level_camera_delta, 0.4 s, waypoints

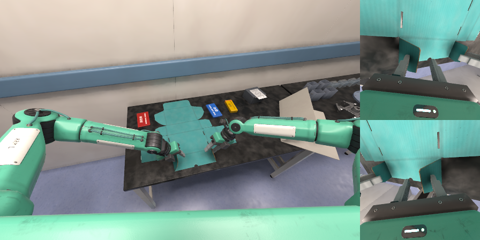R 167 660 358, -48 87 -13, 85 50 19, 50. L -9 659 315, 48 87 11, 85 -50 19, 50. Base. Head -1 49. Camera 730, 0 75 66, 100 0 0

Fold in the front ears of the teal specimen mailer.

R465537492500500500499 L535536508500500500499 B500500500
